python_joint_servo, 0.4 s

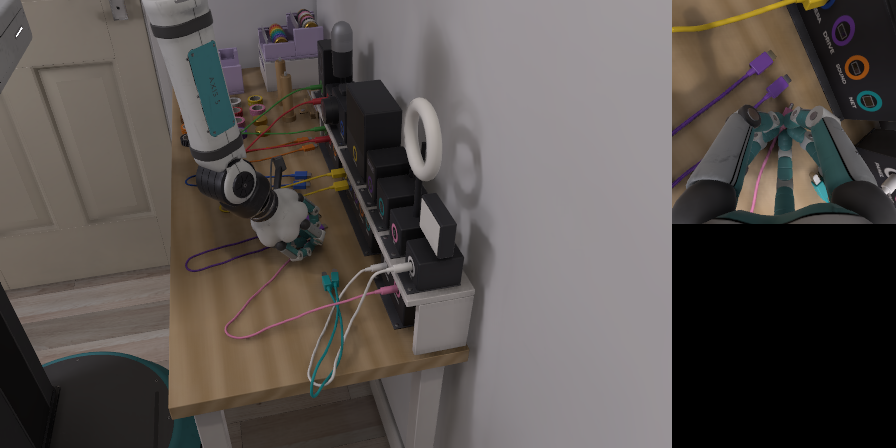R joints 20 68 105 -59 -33 117, 590 -67 22, 51 31 -80, 28 -94 -19, 9, tips 0 -13 145, 11 -4 143, 7 9 144, -6 11 144, -12 -6 144. Torso joints 820. Base. Camera 470 -896 682, 16 78 -60, 97 -22 -2
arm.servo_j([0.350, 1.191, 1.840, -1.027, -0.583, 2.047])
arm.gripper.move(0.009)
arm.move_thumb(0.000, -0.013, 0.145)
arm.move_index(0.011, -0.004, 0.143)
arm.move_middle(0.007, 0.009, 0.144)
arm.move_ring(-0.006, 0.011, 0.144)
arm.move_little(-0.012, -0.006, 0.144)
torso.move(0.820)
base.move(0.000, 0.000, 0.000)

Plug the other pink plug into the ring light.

arm.servo_j([0.349, 1.142, 1.876, -1.045, -0.577, 2.067])
arm.gripper.move(0.000)
arm.move_thumb(0.000, -0.011, 0.144)
arm.move_index(0.008, -0.003, 0.142)
arm.move_middle(0.005, 0.006, 0.142)
arm.move_ring(-0.005, 0.006, 0.143)
arm.move_little(-0.008, -0.003, 0.142)
